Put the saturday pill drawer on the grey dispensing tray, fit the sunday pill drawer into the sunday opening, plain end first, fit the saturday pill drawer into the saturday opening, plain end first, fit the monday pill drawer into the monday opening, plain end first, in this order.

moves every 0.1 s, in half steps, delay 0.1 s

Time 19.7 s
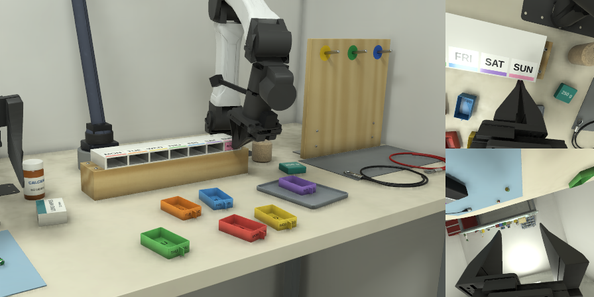C514 R422550415560541431578492563075 L506563518482596520585505553001

L481502517502498504500
hold
hold
L481502517504500506540
L481502517506500506540
L481502517504500506540
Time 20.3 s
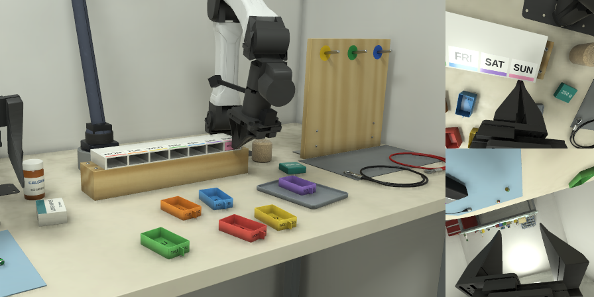C514 R422550415560541431578492563075 L506563518483597517584505554003

L483498517506498506532
hold
hold
L496486506
L512470490506500506500
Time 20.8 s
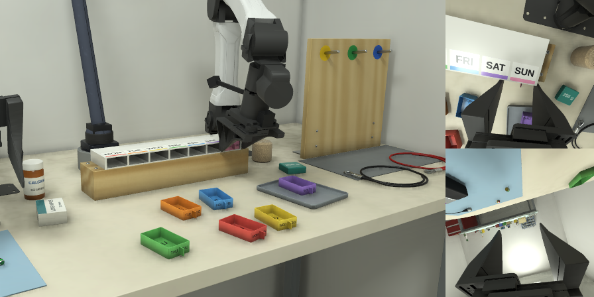C514 R422550415560541431578492563075 L505563519482597518584506554058

L533452473504500502500
L557434460500502494500
L574442451487502484500
L582468457477502475500
L587496465469504469500
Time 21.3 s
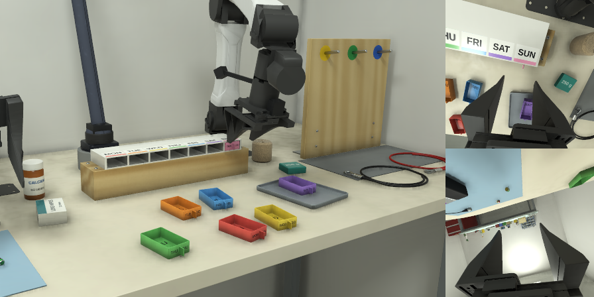C514 R422550415560541431578492563075 L511557512484598513584506554058

L593520461461504463500
L602534446448504458500
L610544436442504456500
L613550428442504454500
L615552420440504452500
